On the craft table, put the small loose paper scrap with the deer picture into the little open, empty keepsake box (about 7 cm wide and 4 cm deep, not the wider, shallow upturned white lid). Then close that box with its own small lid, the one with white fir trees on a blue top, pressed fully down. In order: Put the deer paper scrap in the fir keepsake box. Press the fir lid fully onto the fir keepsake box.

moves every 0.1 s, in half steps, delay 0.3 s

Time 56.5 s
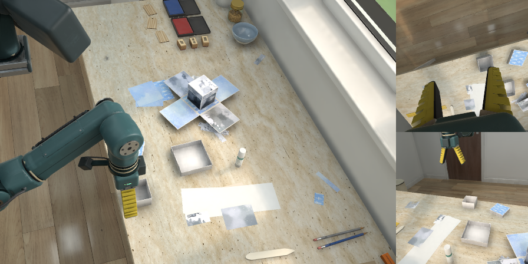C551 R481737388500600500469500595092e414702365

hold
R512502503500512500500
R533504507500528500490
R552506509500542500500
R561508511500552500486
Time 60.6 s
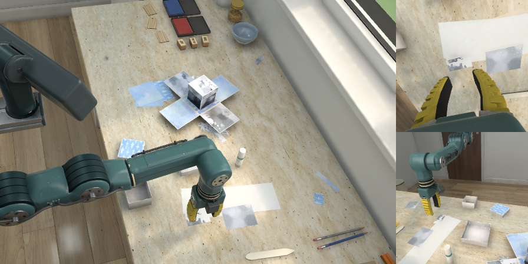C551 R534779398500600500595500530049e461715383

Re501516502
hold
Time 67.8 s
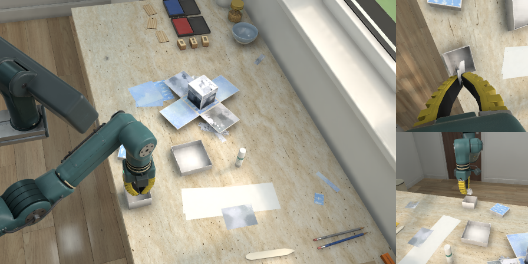C551 R487772411500600499596500529001e424738378

Re487458490
Re487458490
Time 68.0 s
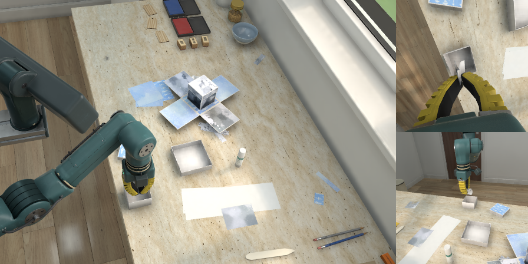C551 R487772411500600499596500529001e424738378

Re495492496
hold
R500502500
R504510502
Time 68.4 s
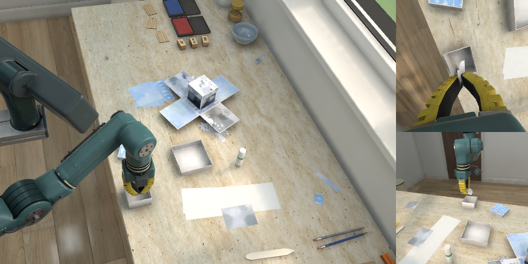C551 R487772411500600499596500529001e424737378

R505522504502498499500
R504528502
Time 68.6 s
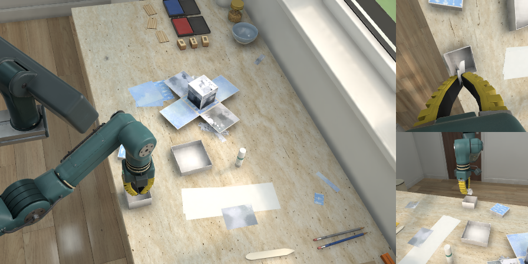C551 R487772411500600499596500529001e424737378

R503530500500498500500
R503526500500496500500
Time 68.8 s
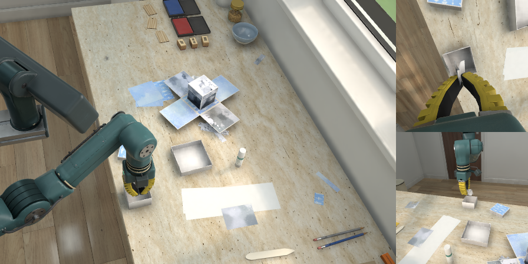C551 R488774412500600500595500530001e424738378

R501522502
R500514500
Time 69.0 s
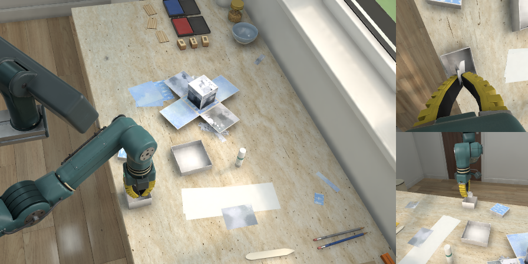C551 R488778411500600500595500530001e424739378

hold
R500500500
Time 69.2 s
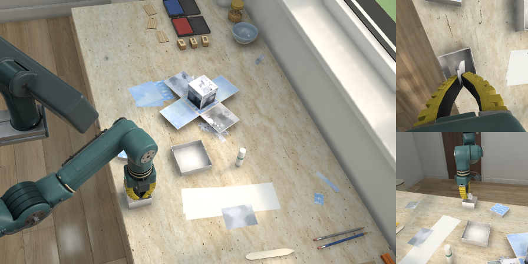C551 R488780412500600500595500532001e424740378

hold
hold
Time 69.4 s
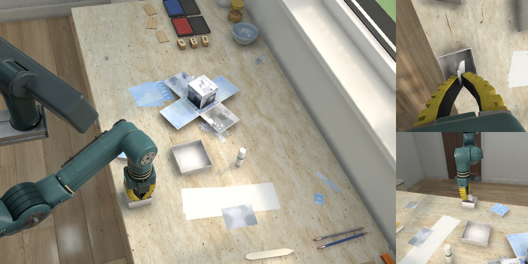C551 R488781412500600500595500532001e424740378

hold
R500500500500500500527
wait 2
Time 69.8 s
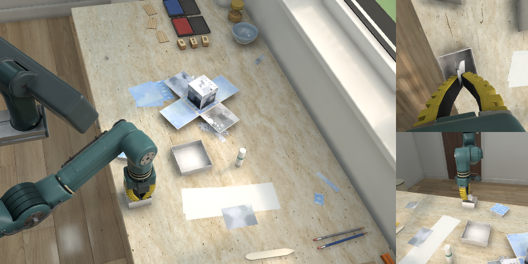C551 R488781412500600500595500532001e424740378

hold
hold
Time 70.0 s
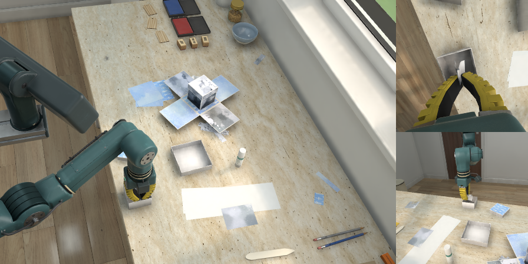C551 R488781412500600500595500532006e424740378

hold
R500498500
